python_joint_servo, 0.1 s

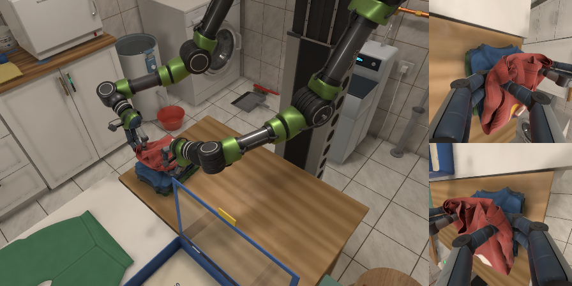R joints 27 25 59 68 -112 63, 582 -284 109, 16 54 -83, 15 -84 -52, 0, tips 0 -4 141, 12 8 145, -12 9 145. L joints -23 18 69 76 -62 81, 574 -155 110, 20 -58 -79, -9 -82 57, 0, tips 0 5 140, 12 -12 146, -12 -12 146. Torso joints 709. Base. Camera 955 486 909, -49 -52 -70, -68 73 -5
right.servo_j([0.469, 0.443, 1.035, 1.192, -1.960, 1.103])
right.gripper.move(0.000)
right.move_thumb(0.000, -0.004, 0.141)
right.move_index(0.012, 0.008, 0.145)
right.move_middle(-0.012, 0.009, 0.145)
left.servo_j([-0.395, 0.311, 1.200, 1.330, -1.075, 1.407])
left.gripper.move(0.000)
left.move_thumb(0.000, 0.005, 0.140)
left.move_index(0.012, -0.012, 0.146)
left.move_middle(-0.012, -0.012, 0.146)
torso.move(0.709)
base.move(0.000, 0.000, 0.000)

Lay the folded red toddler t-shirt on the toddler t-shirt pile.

right.servo_j([0.458, 0.528, 0.858, 1.171, -1.946, 1.108])
right.move_thumb(0.000, 0.016, 0.129)
right.move_index(0.012, -0.011, 0.135)
right.move_middle(-0.012, -0.011, 0.135)
left.servo_j([-0.373, 0.370, 1.074, 1.375, -1.105, 1.420])
left.move_thumb(0.000, -0.014, 0.129)
left.move_index(0.012, 0.010, 0.134)
left.move_middle(-0.012, 0.011, 0.135)
